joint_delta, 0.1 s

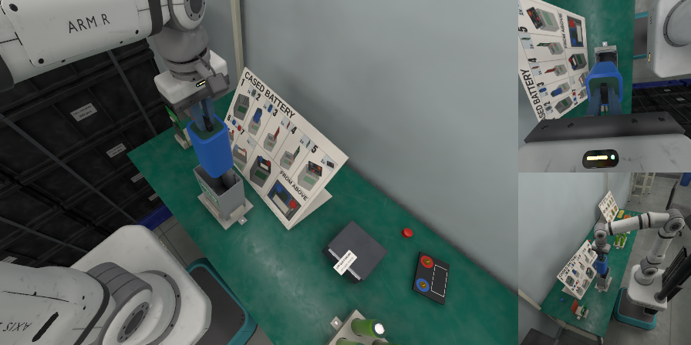R joints -17 -7 112 0 75 -68, 400 106 1170, 0 0 -100, -100 8 0, 12. Torso joints 480. Base. Camera 228 -207 1537, 37 35 -86, 69 -73 0

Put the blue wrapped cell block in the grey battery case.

R485510513501478516488 B500500500
